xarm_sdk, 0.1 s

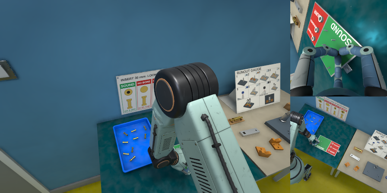R 320 -134 36, 4 -71 -70, -5 70 -71, 6, tips 0 -11 130, 11 3 132, -10 4 132. Base. Camera 54 184 732, 74 -24 -63, -31 -95 0
arm.set_servo_cartesian([320.0, -133.6, 35.8, -134.6, -0.2, -176.2])
arm.set_gripper_position(35)
arm.move_thumb(0.0, -10.7, 130.2)
arm.move_index(10.6, 3.2, 132.1)
arm.move_middle(-10.2, 4.0, 131.9)
base.move(0.0, 0.0, 0.0)

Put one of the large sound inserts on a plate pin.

arm.set_servo_cartesian([320.0, -134.3, 32.2, -134.7, -0.4, -176.2])
arm.set_gripper_position(0)
arm.move_thumb(0.0, -6.4, 129.2)
arm.move_index(2.8, 0.7, 127.2)
arm.move_middle(-2.9, 1.8, 127.0)
